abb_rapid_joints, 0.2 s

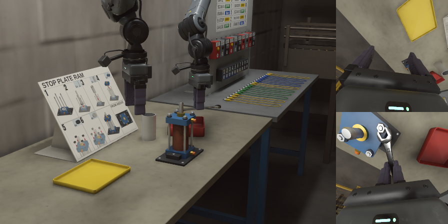R joints 71 19 -126 106 -53 -29 -51, 276 -96 167, 0 1 -100, 70 -71 -1, 13. L joints 51 66 -84 121 -70 -28 4, 304 308 255, 0 0 -100, 72 -70 0, 94. Torso joints 712. Base. Camera -311 1335 564, 43 -86 -26, -89 -45 1
T_ROB_R: MoveAbsJ [70.7,19.0,-126.1,106.5,-52.6,-28.7,-50.9], vmax, fine, tool0;
T_ROB_R: g_MoveTo 13.0;
T_ROB_L: MoveAbsJ [50.7,66.3,-84.3,120.8,-70.2,-28.4,4.4], vmax, fine, tool0;
T_ROB_L: g_MoveTo 94.0;
Set_torso [711.6];
Set_base [0.0,0.0,0.0];

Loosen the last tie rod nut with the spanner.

T_ROB_R: MoveAbsJ [71.0,18.6,-126.1,106.2,-52.7,-28.2,-52.0], vmax, fine, tool0;
T_ROB_R: g_MoveTo 7.5;
Set_base [0.0,-0.2,0.0];
